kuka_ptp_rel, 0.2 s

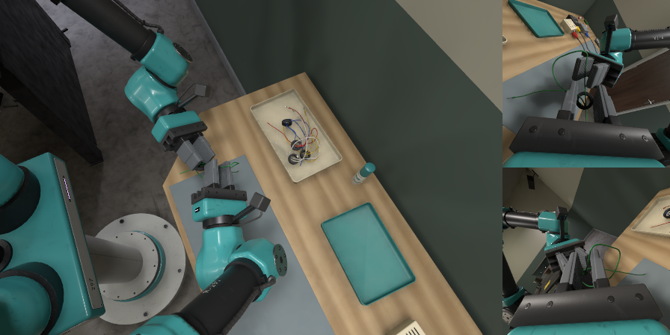R joints 9 34 112 90 68 66, 555 -120 174, 35 94 2, 75 -27 -61, 18. L joints -13 39 109 94 51 72, 533 -81 168, 18 -97 -19, -75 -25 61, 28. Camera 528 -335 686, 16 34 -93, 89 -45 -1

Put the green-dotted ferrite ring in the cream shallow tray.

R: PTP_REL {A1 1.71, A2 -0.60, A3 -0.11, A4 -2.96, A5 1.76, A6 3.84}
R: GRIP(21.0)
L: GRIP(0.6)
